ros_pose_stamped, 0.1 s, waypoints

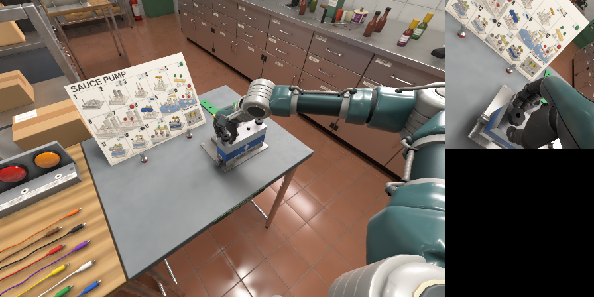R 558 -229 988, -1 1 -100, 96 29 -1, 32, tips 15 23 124, 24 70 125, 6 70 125, -10 40 63, -22 40 55. Base. Head -23 49. Camera 125 -36 1471, 61 -26 -75, -39 -92 0
pose: {position: {x: 0.5575, y: -0.2294, z: 0.9883}, orientation: {x: -0.598, y: -0.802, z: 0.001, w: 0.006}}
gripper: {position: 0.0319}
thumb: {thumb_x: 0.0149, thumb_y: 0.0230, thumb_z: 0.1244}
index: {index_x: 0.0241, index_y: 0.0699, index_z: 0.1255}
middle: {middle_x: 0.0062, middle_y: 0.0697, middle_z: 0.1248}
ring: {ring_x: -0.0100, ring_y: 0.0401, ring_z: 0.0633}
little: {little_x: -0.0220, little_y: 0.0397, little_z: 0.0554}
base: {forward: 0.0000, left: 0.0000, turn_left: 0.000}
head: {pan: -0.401, tilt: 0.850}

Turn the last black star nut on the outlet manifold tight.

pose: {position: {x: 0.5590, y: -0.2301, z: 0.9902}, orientation: {x: -0.343, y: -0.939, z: -0.004, w: 0.004}}
gripper: {position: 0.0307}
thumb: {thumb_x: 0.0143, thumb_y: 0.0227, thumb_z: 0.1244}
index: {index_x: 0.0241, index_y: 0.0691, index_z: 0.1254}
middle: {middle_x: 0.0061, middle_y: 0.0698, middle_z: 0.1247}
ring: {ring_x: -0.0099, ring_y: 0.0405, ring_z: 0.0659}
little: {little_x: -0.0219, little_y: 0.0399, little_z: 0.0583}
base: {forward: 0.0004, left: 0.0002, turn_left: 0.000}
head: {pan: -0.405, tilt: 0.832}
